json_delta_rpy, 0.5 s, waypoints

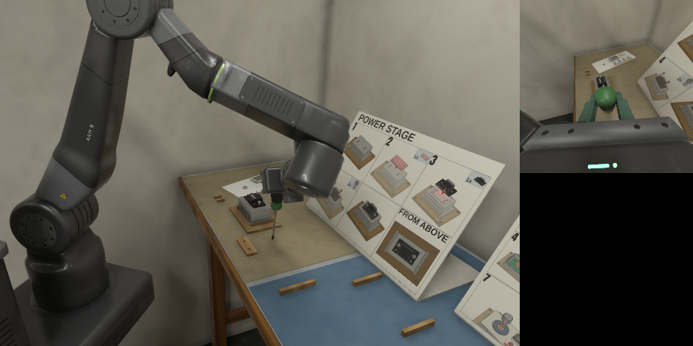R 282 -391 172, 76 44 -49, 50 -87 0, 32. Camera -439 -569 518, 88 27 -40, 30 -95 1

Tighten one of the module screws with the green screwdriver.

{"arm": {"position": {"x": 3.2, "y": 1.8, "z": -4.8}, "rotation": {"roll": -15.5, "pitch": 25.5, "yaw": -3.5}, "grip": 0.26}}
